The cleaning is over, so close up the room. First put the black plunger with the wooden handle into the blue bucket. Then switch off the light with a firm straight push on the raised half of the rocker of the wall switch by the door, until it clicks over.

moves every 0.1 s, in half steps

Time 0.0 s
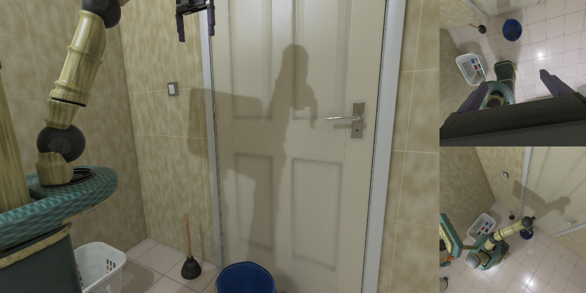C512 R483455455500600500584500446110e421437430

hold
R500502500
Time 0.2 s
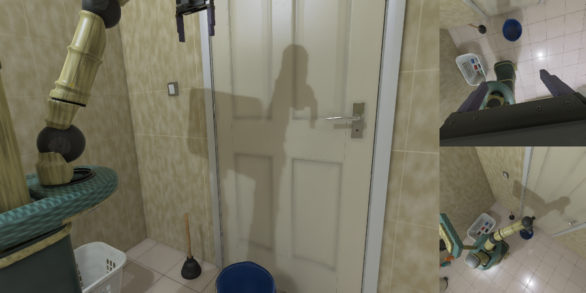C512 R483455455500600500584500446110e421437430

R500512500e500512500
R500524500e500526500
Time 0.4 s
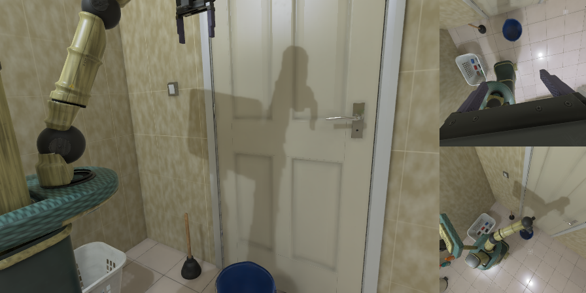C512 R483456455500600500584500446110e421438430

R500534500e500538500
R499542498e497540499
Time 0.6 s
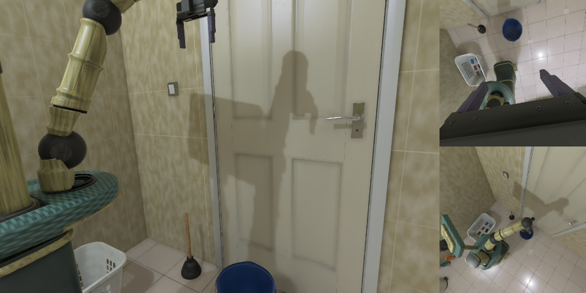C512 R483460455500600500584500446110e421442430

R499552498e492540497
R500550500e495540498
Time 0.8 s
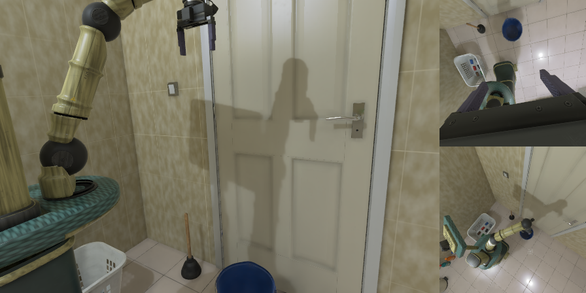C512 R483467455500600500584500445110e420446430

R500544500e497540499
R500540500e500540500
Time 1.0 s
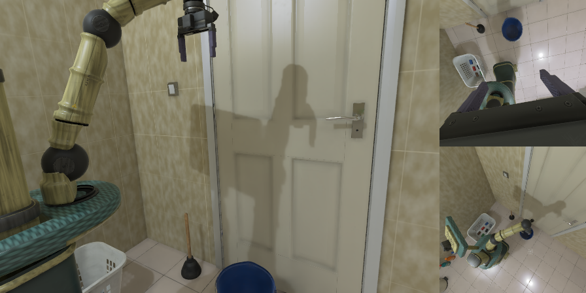C512 R483472455500600500584500445110e420450430

R500536500e503542501
R500538500e502542499
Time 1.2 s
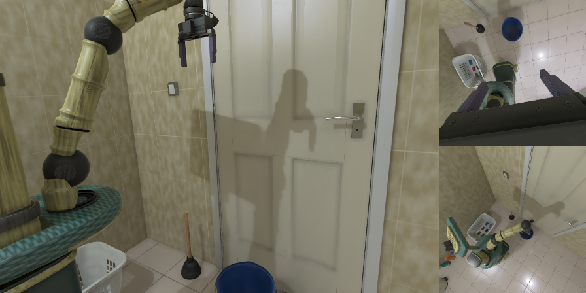C512 R483476455500600500584500446110e420455430

R500542500e500540500
R499538498e500540500
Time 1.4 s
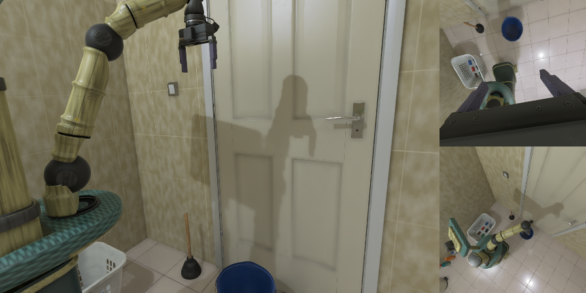C512 R483481455500600500584500445110e420459430

R498538501e500540500
R500540500e500542500
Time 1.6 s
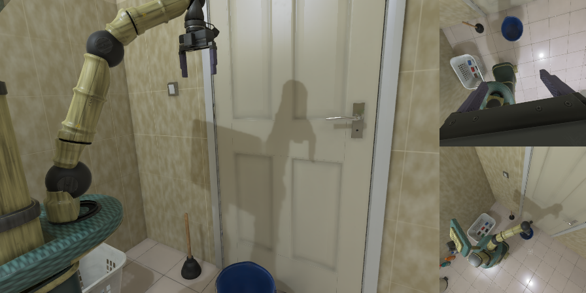C512 R483485455500600500584500445110e420464430

R500540500e500542500
R500540500e500540500
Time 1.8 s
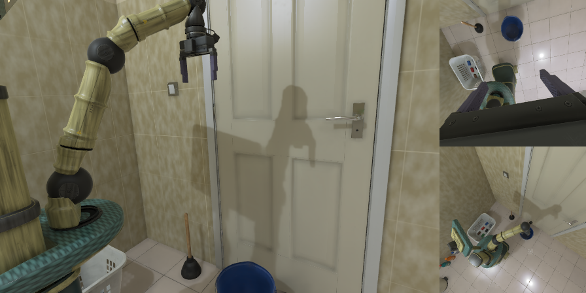C512 R483489455500600500584500446110e420468430

R500540500e500540500
R499540498e500540500
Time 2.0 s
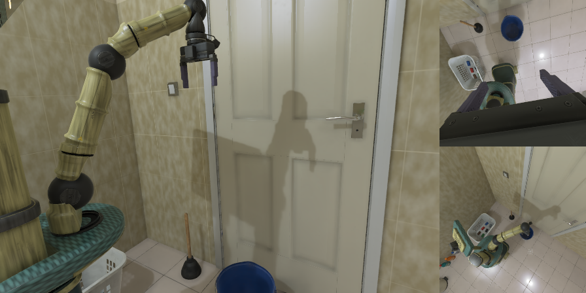C512 R483493455500600500584500445110e420473430

R499538498e501542502
R500530500e506544504
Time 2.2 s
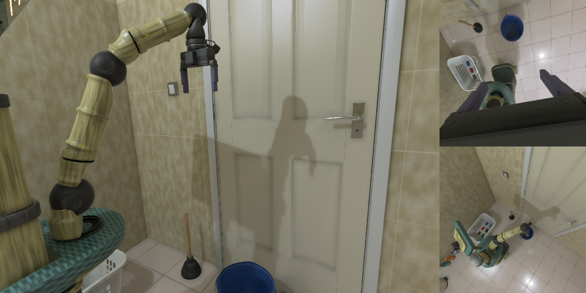C512 R483498455500600500584500445110e420477430

R500520500e511538504
R500510500e505520502
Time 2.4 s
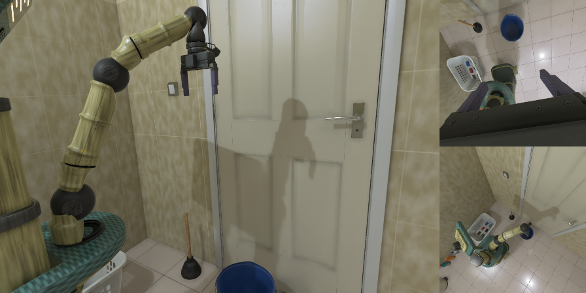C512 R483500455500600500584500446110e421482430

hold
hold
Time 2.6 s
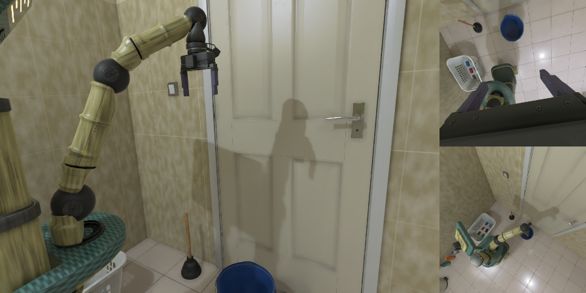C512 R483500455500600500584500446110e421482431

R500500500
hold
R498502501
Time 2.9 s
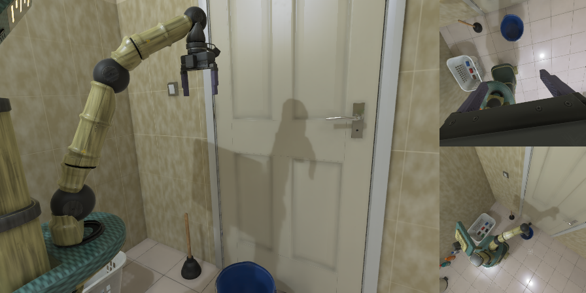C512 R483500455500600500584500446110e421482431

R495514509
R490530522502498499500
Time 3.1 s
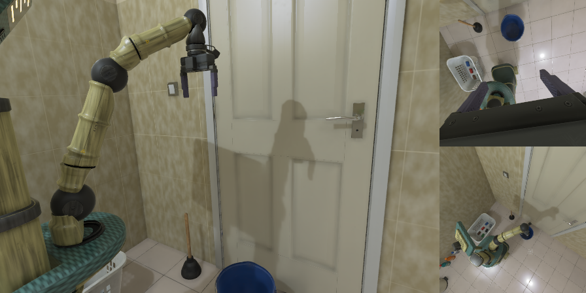C512 R483502456500600500584500446110e420482430

R484552538505498498500
R478570548507498497500
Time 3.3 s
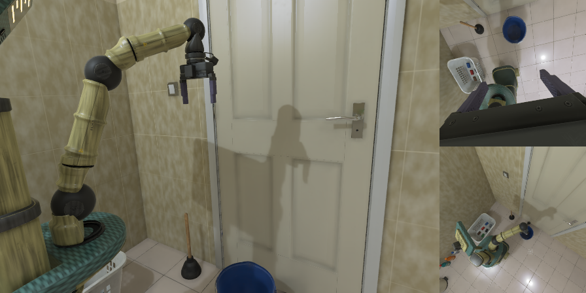C512 R481508461500600502584501446110e416480429

R472586559509498496500
R471598571509496496500
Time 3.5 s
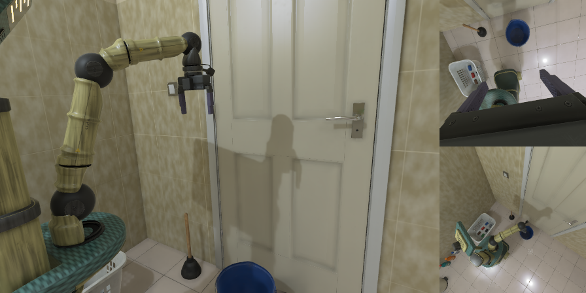C512 R478516466502600505585501447110e410478428

R468600574511494495500
R467600572513494494500
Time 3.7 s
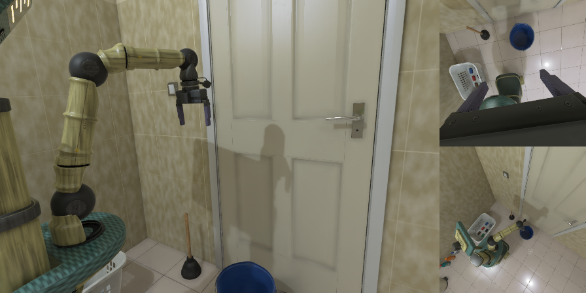C512 R474530476504599510586502449110e407477428

R467600572515496493500
R470600573515496493500
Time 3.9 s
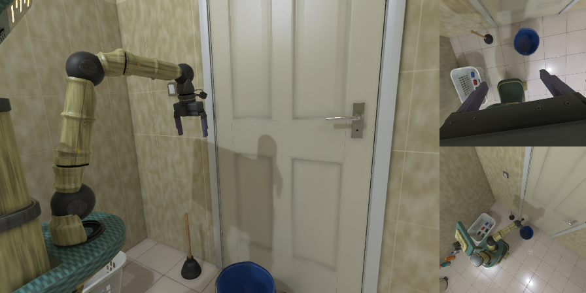C512 R470541484506599515587502450110e404477428

R470600573515494493500
R469600571516494493500
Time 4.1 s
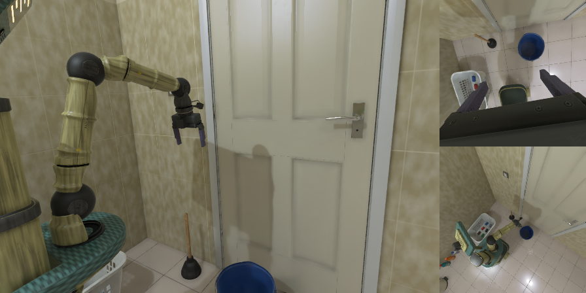C512 R468549490507598519588503452110e404477429

R469600571516494493500
R471598572516494493500
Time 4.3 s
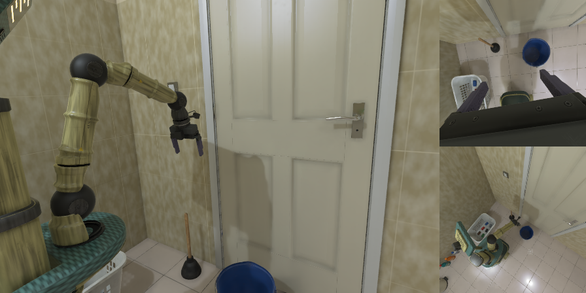C512 R464560497509596525589503454110e405478431

R470598575516494493500
R470598573518494492500
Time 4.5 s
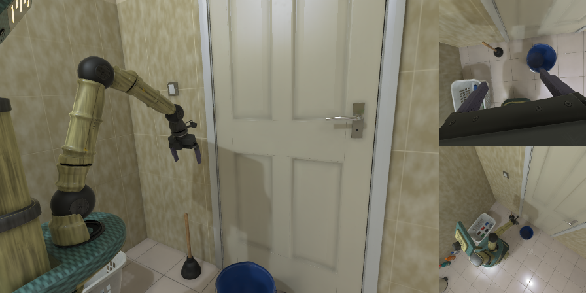C512 R460574508512594532590503457110e407479436

R470598573518492492500
R470600573518492492500
